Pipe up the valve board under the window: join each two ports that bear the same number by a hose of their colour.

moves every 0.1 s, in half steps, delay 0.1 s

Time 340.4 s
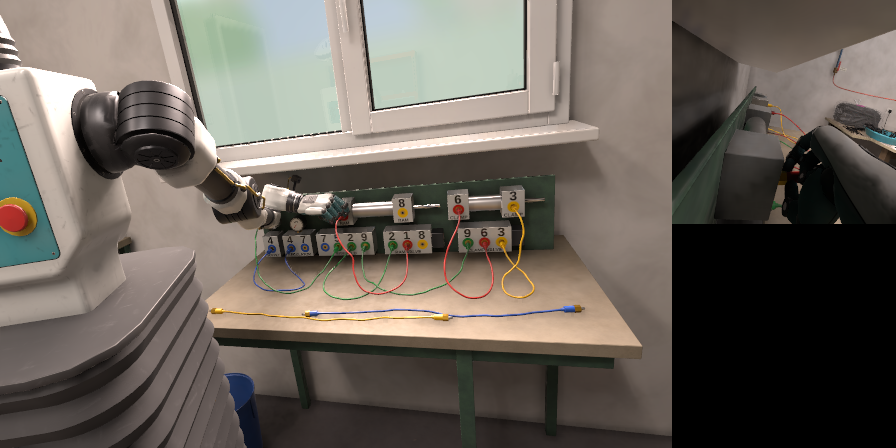C516 R494580532563577513570452446000t508540604i518559609m507545563r490544556l478542550e437540463

R501492524502500500500
hold
R501492524504500500500
R501492524504500500500
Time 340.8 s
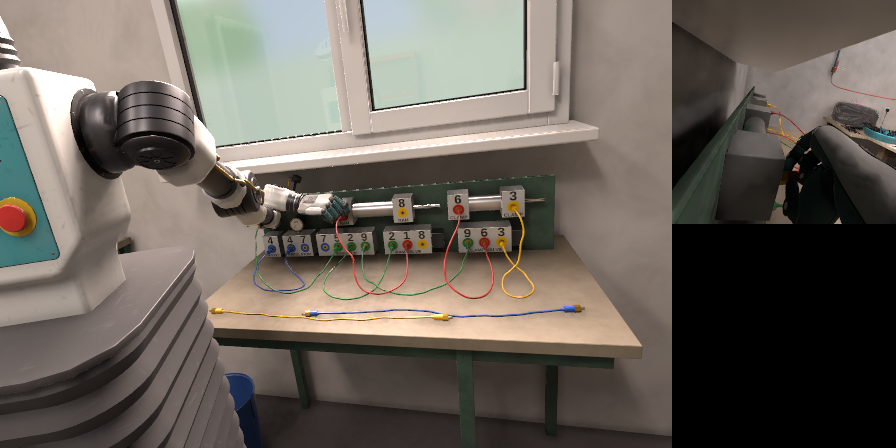C516 R494580532563577512569452445000t507541604i518560609m507545563r490544556l478542550e437537465

R501492522504500500500
hold
R501492520502498500500
hold
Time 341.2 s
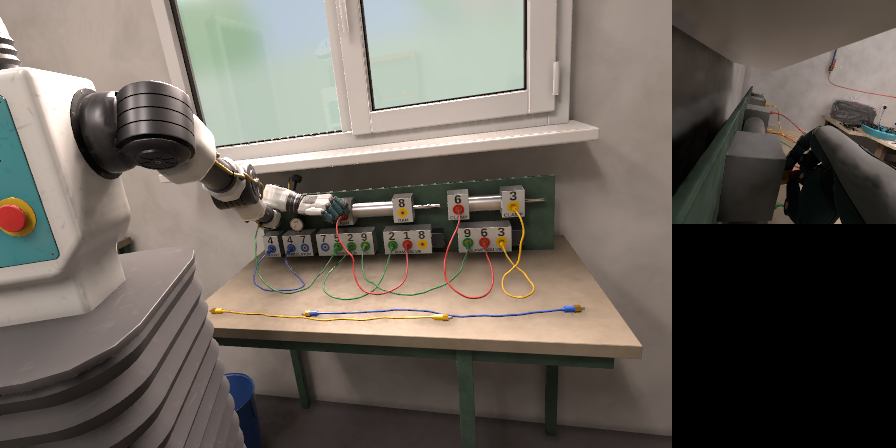C516 R494581533564576512567453443000t507542604i518560609m507545563r490544556l478542551e437533468

hold
hold
R499490520
R499490520502498500500
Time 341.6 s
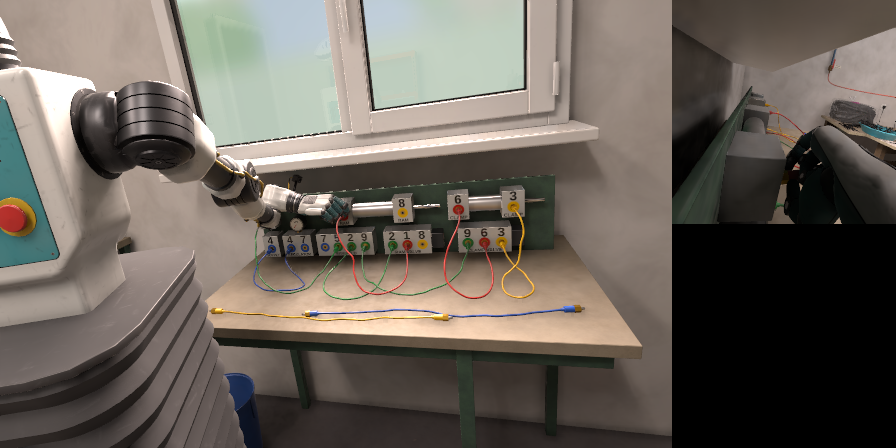C516 R494581533564576512567453443000t506542604i518560609m507545563r490544556l478542551e436532468

hold
hold
hold
hold
R499492518498492502500
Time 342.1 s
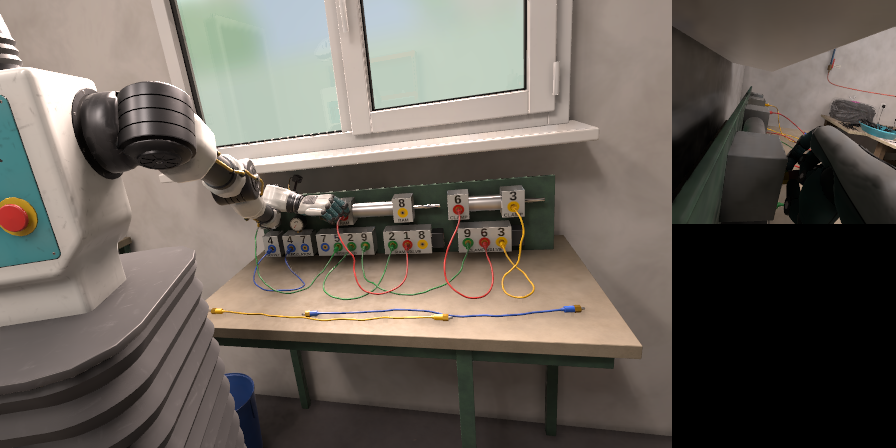C516 R494581533564576513567453442000t507542604i518560609m507545563r490544556l478542551e436531469

R499492512494488504500
R500492508492484504500
R500492504492482504500
R500492498490478504500
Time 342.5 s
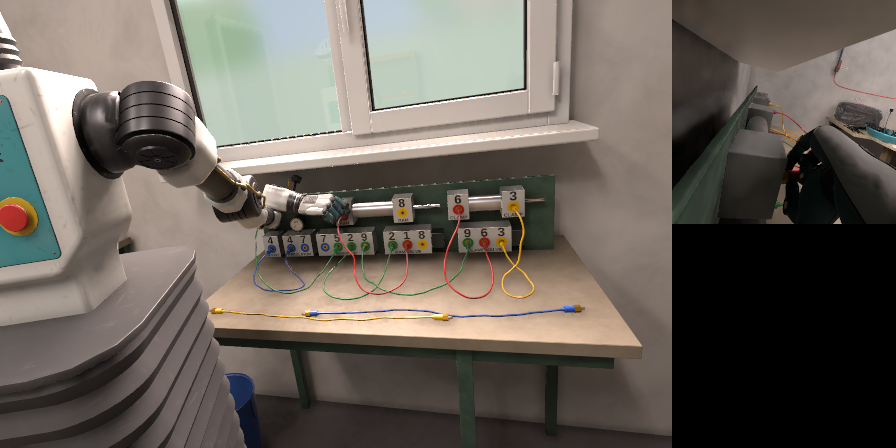C516 R494581533562577514571453447000t508541604i518560609m507545563r490544556l478542550e437541463

R500494494488476503500
R500494490486476501500
R500494490490482502500
hold
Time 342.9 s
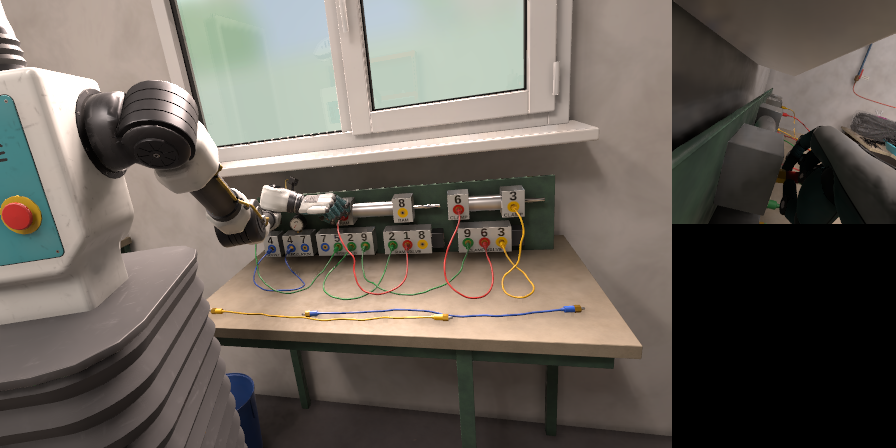C516 R494581532558579517578452459000t510540605i518560608m507545563r490544556l478542550e438552454

R498494494498496500500
R498494494
hold
R498494492
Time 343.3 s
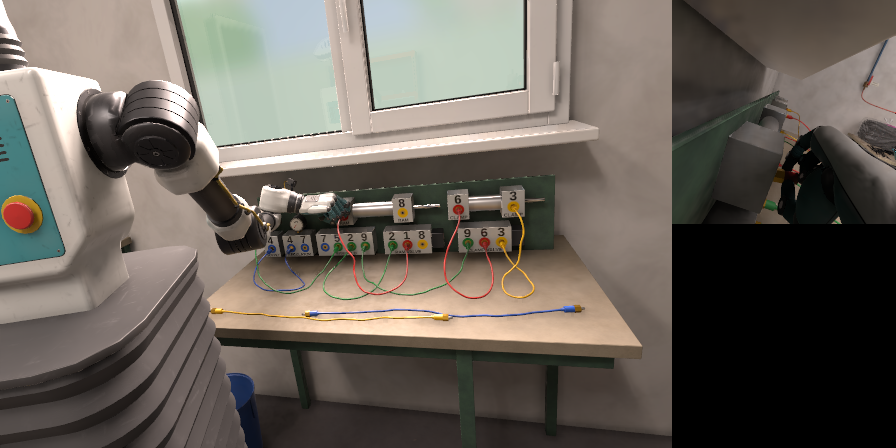C516 R494581532557580517580450466000t512539605i519559608m507545563r490544556l478542550e438555452

R499494488
R495494482
R493494472
R490494464
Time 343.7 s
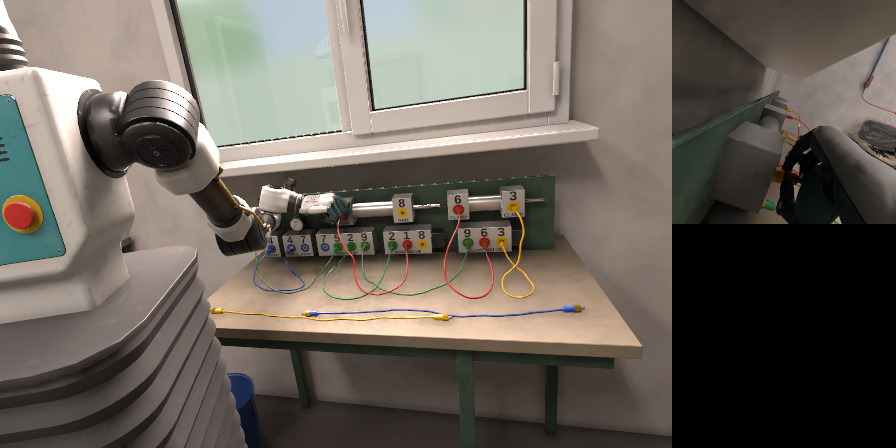C516 R494581532557580518580450466000t513538606i519558608m507545563r490544556l478542550e439555451

R488494459t507527478l501500500
R488494465t507525480i506471478
R491498474t506522484i505474483m500501499r500500499
R491500476t505518487i504477486m500501498r499501498l500501499
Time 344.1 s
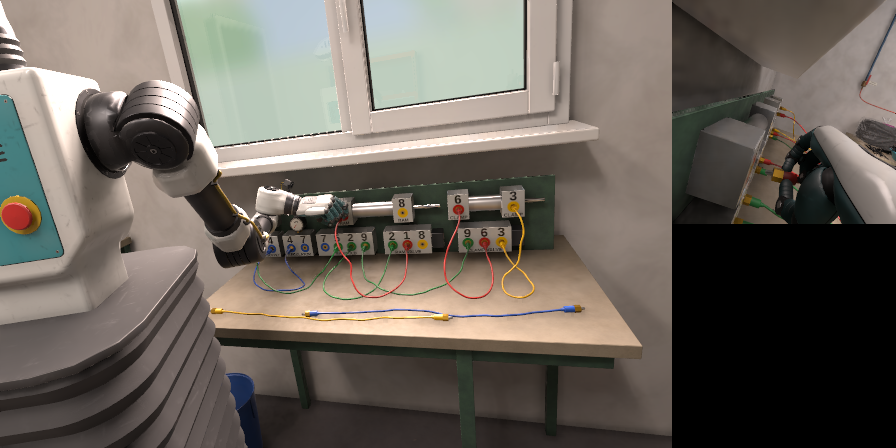C516 R492580525557580518580450466000t514538606i519558608m507545563r490544556l478542550e438560445

R493498480t505514491i503481490
R493496482t505514491i503483491r499500500
Rm500500501l500499501
R496496494
